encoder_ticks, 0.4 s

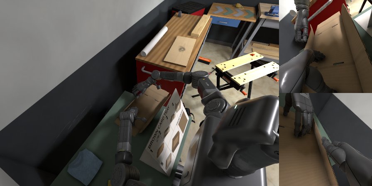R joints 41 66 -54 70 122 -45 -69, 497 -433 835, 14 12 -98, 72 67 18, 0, tips 64 96 80, 23 81 104, 4 84 111, -13 79 106, -32 68 91. L joints 57 -12 -74 55 61 -50 -18, 440 -239 815, 1 -3 -100, -22 97 -3, 96, tips 15 11 122, 21 -105 124, 4 -107 126, -12 -106 122, -28 -105 102. Torso joints 326. Base. Camera 167 184 1689, 31 -57 -76, -89 -46 -2
2510,2799,1437,2843,3435,1537,1265,0,64,96,80,23,81,104,4,84,111,-13,79,106,-32,68,91,2692,1912,1204,2676,2739,1478,1840,96,15,11,122,21,-105,124,4,-107,126,-12,-106,122,-28,-105,102,326,0,0,2048

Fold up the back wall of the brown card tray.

2500,2787,1453,2812,3460,1475,1183,0,64,96,80,24,79,104,4,84,111,-14,79,106,-32,68,91,2684,1905,1199,2652,2736,1483,1839,96,18,8,123,21,-106,124,1,-108,126,-12,-106,122,-28,-105,102,326,0,0,2048
